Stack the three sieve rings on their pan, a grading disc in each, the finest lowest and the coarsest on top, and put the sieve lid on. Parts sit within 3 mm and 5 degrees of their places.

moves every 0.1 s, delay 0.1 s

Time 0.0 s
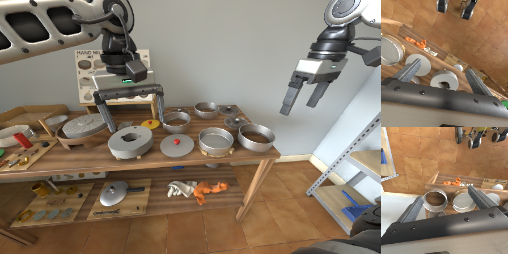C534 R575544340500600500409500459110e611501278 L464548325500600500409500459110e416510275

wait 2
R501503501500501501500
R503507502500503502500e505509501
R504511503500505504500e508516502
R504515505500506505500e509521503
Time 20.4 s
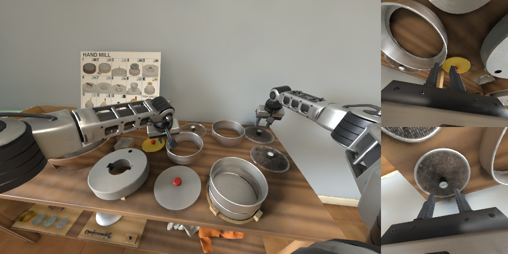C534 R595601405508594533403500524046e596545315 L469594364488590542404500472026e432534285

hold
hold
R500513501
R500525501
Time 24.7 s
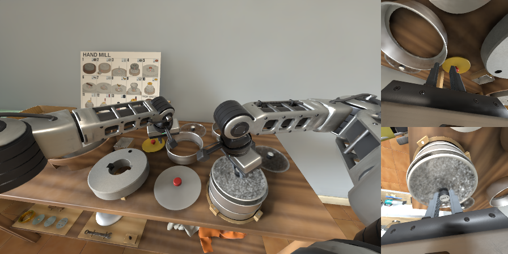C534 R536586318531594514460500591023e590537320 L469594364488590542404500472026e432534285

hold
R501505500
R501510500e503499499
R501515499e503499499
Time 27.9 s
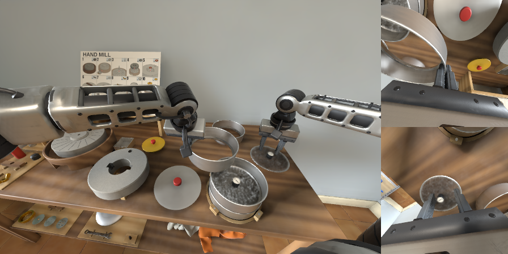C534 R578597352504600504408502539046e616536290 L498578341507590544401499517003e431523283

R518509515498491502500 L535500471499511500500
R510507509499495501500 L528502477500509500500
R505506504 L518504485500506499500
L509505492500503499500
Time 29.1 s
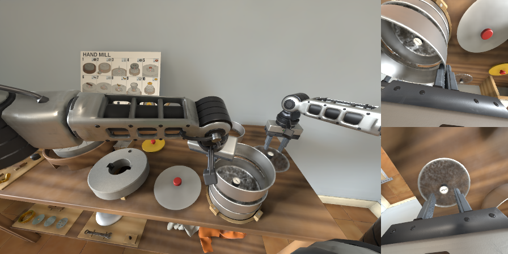C534 R588602359500600500403500524046e614537293 L516580327516590541407500536003e438523285

R501525501 L502510501
R500518500 L501509500
R499510500 L500507500
R500505500500500500460 L500505500
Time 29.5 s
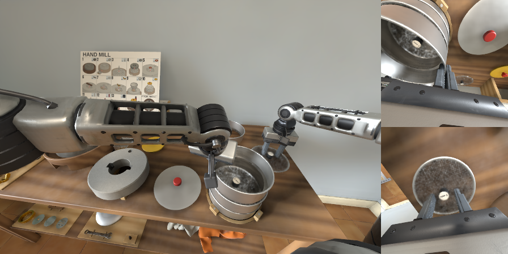C534 R588611359500600500403500524046e613538294 L516584327516590541407500536003e439525285

R500502500500500500460 L500503500
R500501500500500500460 L500502500500500500522
R500501500500500500490
R500501500500500500490 L500500500
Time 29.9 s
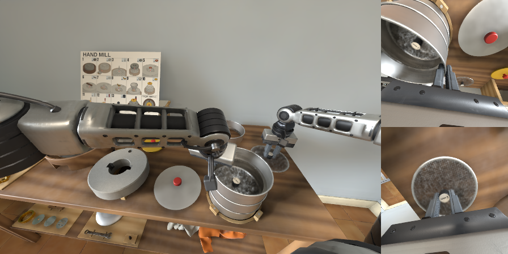C534 R588613360500600500403500524023e613538295 L516586327516590541407500536022e439526285

R500500500500500500490 L500499500
R500497500 L500497500
R500486500500499500500 L500486500
R500471500500497500500 L498475499
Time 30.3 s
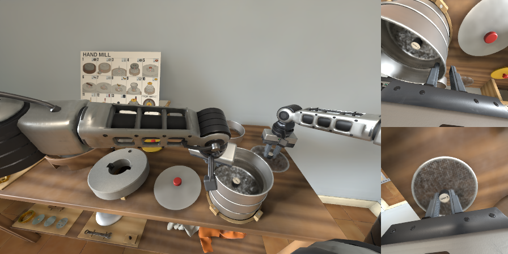C534 R588613359500600500403500524023e613538295 L516585327516590541407500536025e439525285

R499458499500496500500 L489469499
R497450498500495500500 L479472499500500500526
R492449493500493500500 L468492498
R485452488500493500500 L461515497
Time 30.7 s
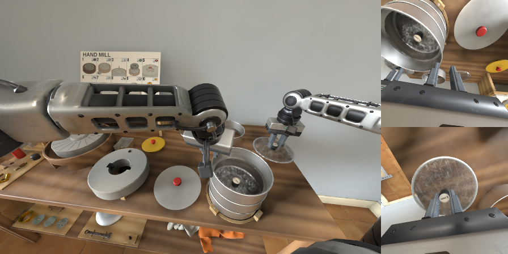C534 R587596359500600500402500519023e614537292 L512573326516590541407500536028e434519283

R476460482500494500500 L458526498
R469468476499494500500 L459529498
R463478472499493500500 L465533497
R459486469499493500500 L474536497
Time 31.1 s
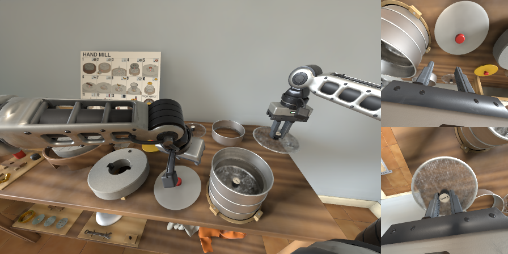C534 R578578351500600500400500509023e615535291 L494582325516590541407500536051e418524279

R458492468499494501500 L485531499
R457496468500494501500 L494523500
R457497467500493501500 L498515500
R457497467499493500500 L499510500
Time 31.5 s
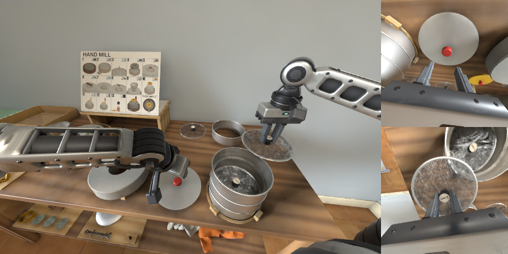C534 R560573337500600501400500499023e614535293 L487596324516590541407500537051e412531277

R457499467499494500500
R458501469499494501500
R467503475499495501500
R477504482499497501500
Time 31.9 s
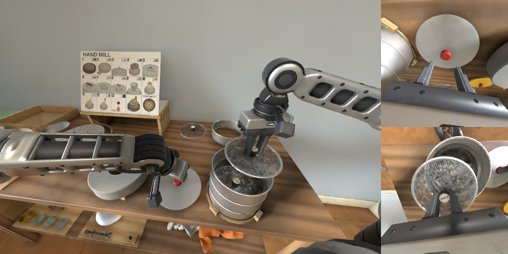C534 R542572323501600501401501489023e609536302 L486598324516590541407500536051e412532278

R486506489499498501500
R493506495
R497504499
hold
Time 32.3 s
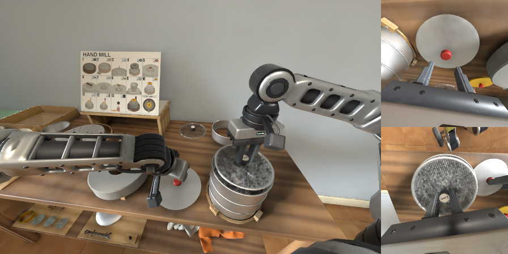C534 R535574318500600500401500485023e605536307 L486598324516590541407500536051e412532278

hold
hold
R501505500
R501510500
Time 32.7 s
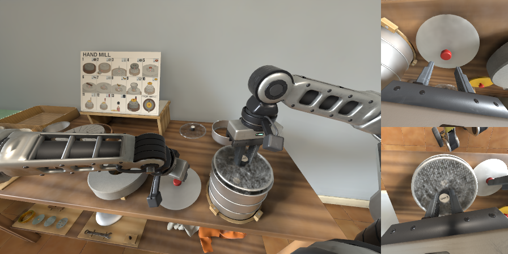C534 R535575318500600500401500485023e605536307 L486598324516590541407500536051e412532278

R501515500
R500518500
R500520500
R500520500
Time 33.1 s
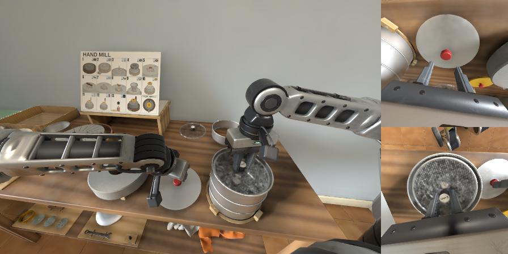C534 R535582318500600500401500485023e606538306 L486598324516590541407500536051e412532278

R500516500
R500511500
R500507500
R500505500500500500523
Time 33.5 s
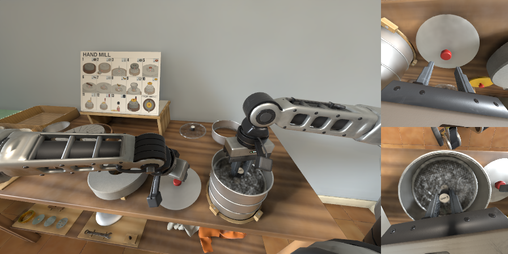C534 R535589318500600500401500485023e606539305 L486598324516590541407500536051e412532278

hold
R500500501
hold
R500496500
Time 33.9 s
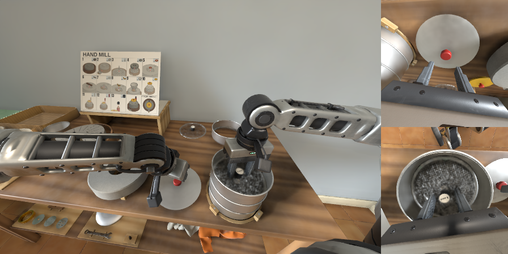C534 R535589318500600500401500485046e606540305 L486598324516590541407500536051e412532278

R500485500
R500471501
R499460506
R498458514500500500480
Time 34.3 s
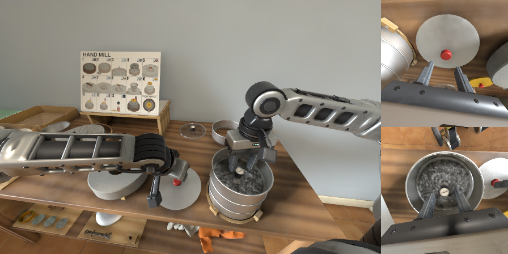C534 R535580318500600500401500485046e606538305 L486598325516590541407500536051e412532278

R497476530
R496498545
R495512551
R495516552e483502516
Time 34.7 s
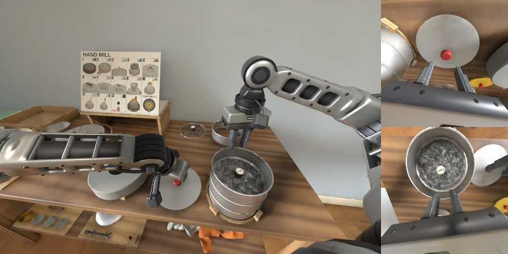C534 R534572333499600499401499485026e601537311 L486598324516590541407500536051e412532278

R495518553
R495518553
R495519553
R495518553
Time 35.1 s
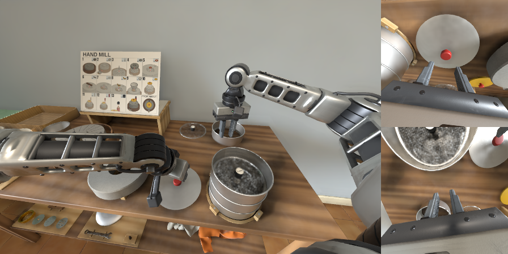C534 R531579356499600499401499485026e593539318 L486598324516590541407500536051e412532278

R495518552
R495518552
R495518552
R495518551
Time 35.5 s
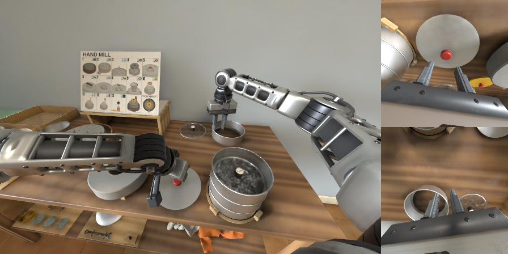C534 R528587378499600499401499485026e579542326 L486598324516590541407500536051e412532278

R497515541
R498513529
R499510518
R500508509
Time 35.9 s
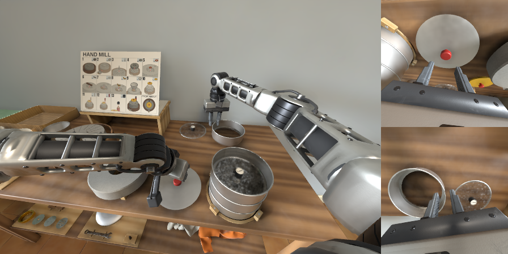C534 R527593394499600499401499485026e563542331 L486598324516590541407500536051e412532278

hold
R501502501
hold
hold
R499515501
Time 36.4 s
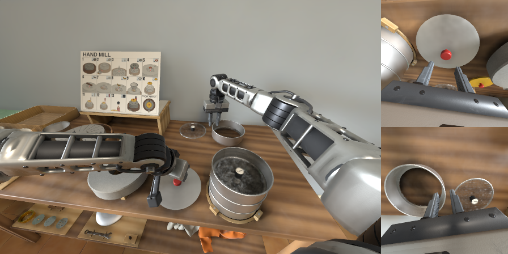C534 R527594395499600500401499485026e560543331 L486598324516590541407500536051e412532278

R499529501
R500529501 L500501500
R500521500
R499512500e499501500
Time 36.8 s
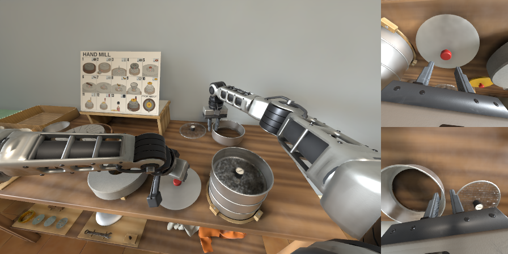C534 R527603396500600500401500485026e559547331 L486598324516590541407500536051e412532277

R500505500500500500474
R500501501
R500502500
hold
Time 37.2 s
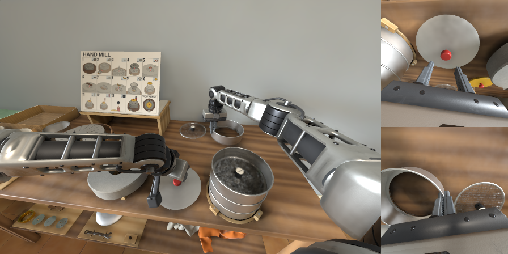C534 R527606396500600500401500485002e559547331 L486598324516590541407500536051e412532278

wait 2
R500499499
R500487500
R500473501500502500500
R499458502500504499500
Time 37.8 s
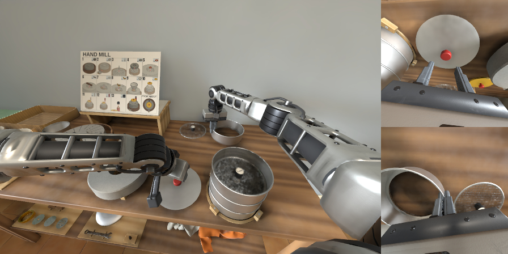C534 R526604396499600500401499485002e559546331 L486598324516590541407500536051e412532277

R499450500500505499500
R498448494500505500500
R498451486500505500500
R495458475500506500500
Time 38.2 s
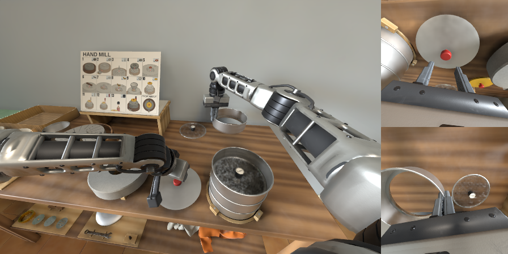C534 R526584395500600500400500492002e560538332 L486598324516590541407500536051e412532278

R493466464500506500500e528489493
R492477456500506500500e528495493
R492487451499506500500e526500492
R491494449499505500500e524497491
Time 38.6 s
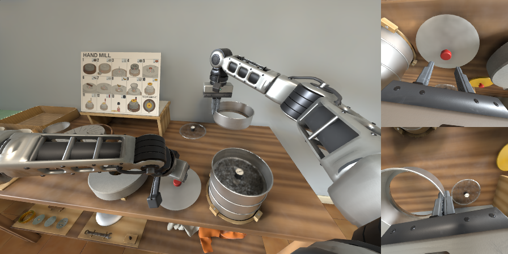C534 R523570381499600501400499501002e571534329 L486599324516590541407500536051e412533278

R491495448499505500500e523495490
R491497447499506500500e519498491
R491497447499506500500
R491497448499506500500e511496494 L500500500
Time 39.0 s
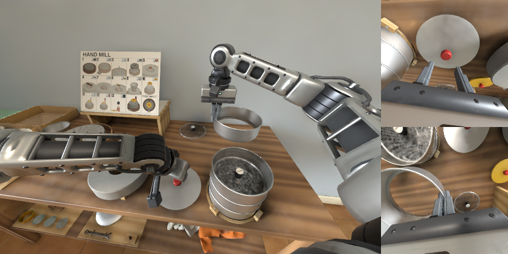C534 R520567358500600501401499510002e581533325 L486598324516590541407500537051e412532278

R491497448499506500500e508491495
R491499448498505500500e503491497
R492501452498505500500
R493503463499504500500
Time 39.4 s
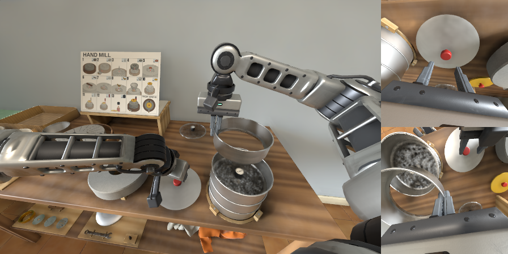C534 R516566336500600501402500519002e585530323 L486598324516590541407500536051e412532278

R495504475499503500500
R497506485
R499506493
R499504498
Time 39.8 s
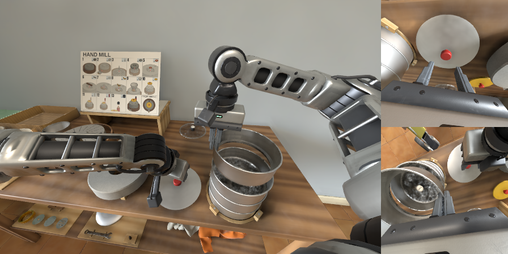C534 R515567324500600500403500524002e585530323 L486598324516590541407500536051e412532278

R499501499
hold
hold
R501501497
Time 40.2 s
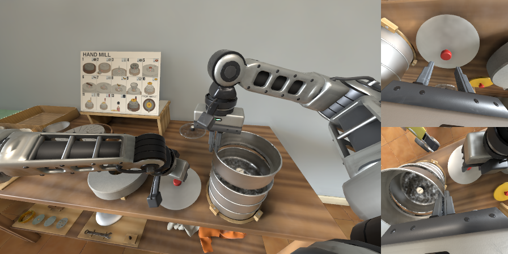C534 R514568323499600500403500524002e585531323 L486598324516590541407500536051e412532278

R501503495
R501504496
R500505498500500499500
R500507499
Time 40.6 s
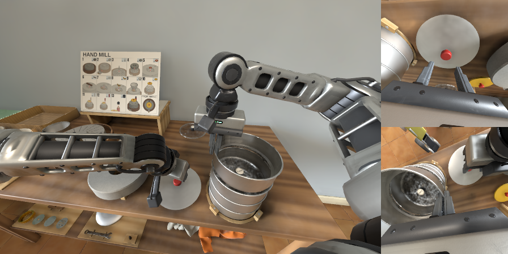C534 R515570322499600500403499524002e585531323 L486598324516590541407500536051e412532278

R500508500
R500507500
R500505500
R500503500
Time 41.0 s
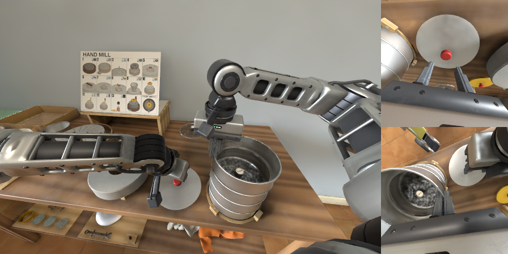C534 R515573321500600500403500524002e585532323 L486598324516590541407500536051e412532278

R500502500500500500524
hold
R500499500
hold
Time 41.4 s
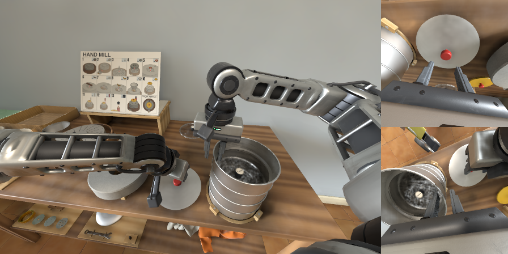C534 R514574321500600500403500524026e585533323 L486598324516590541407500536051e412532278

R500496500
R500486500
R500475502
R499468512503498500500
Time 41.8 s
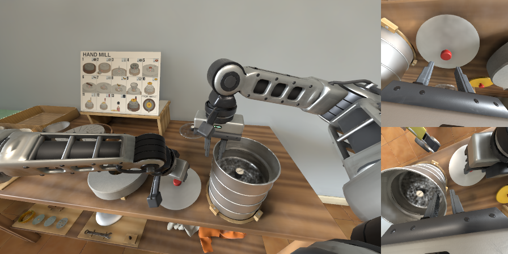C534 R515571321500600500403500524026e585532323 L486598324516590541407500536051e412532278

R497469523505496500520e492483502
R495488535506495499500e493491503
R493509544506495499500e494502504
R493521548506495500500e494507504
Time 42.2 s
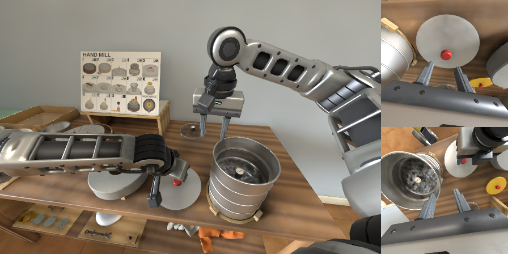C534 R513560331500600506402499519046e582527324 L486598324516590541407500536051e412532278

R493522549507494500500
R493522548507494499500
R493523548507495499500
R493523548507495500500
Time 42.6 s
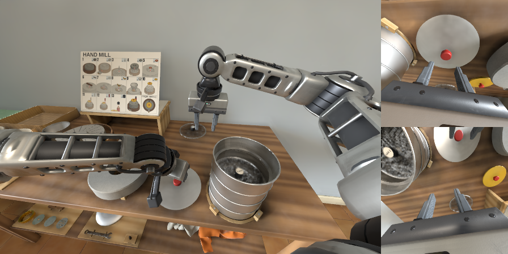C534 R510569352500599515401498511046e578530326 L486598324516590541407500536051e412532278

R494522549508494500500
R493522549508494500500
R493523548507494500500
R493522548507494500500e481508506
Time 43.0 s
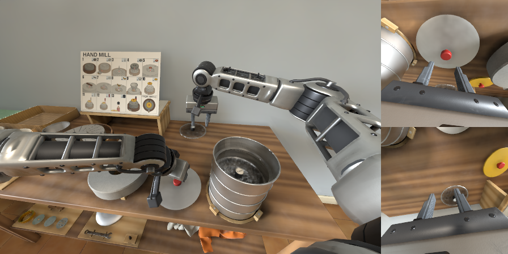C534 R507578373498597525400498502046e572534329 L486598324516590541407500536051e412532278

R493522548508495500500e479507506
R492522548508495500500e476507506
R493522548507494500500
R493522547507494500500
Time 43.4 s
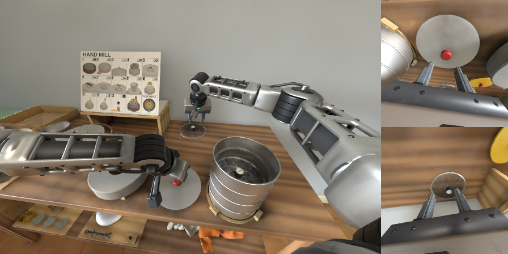C534 R503587394496594534400498494046e563537331 L486598324516590541407500536051e412532278

R493523543507495500500
R495521532506496500500
R497518520504497499500
R499514510503498500500
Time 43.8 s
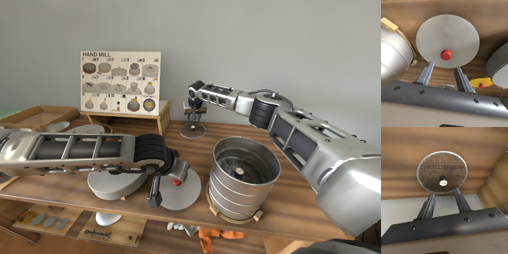C534 R500596411494591541401499486046e549542332 L486598324516590541407500536051e412532278

R499510504
R500505501
hold
hold
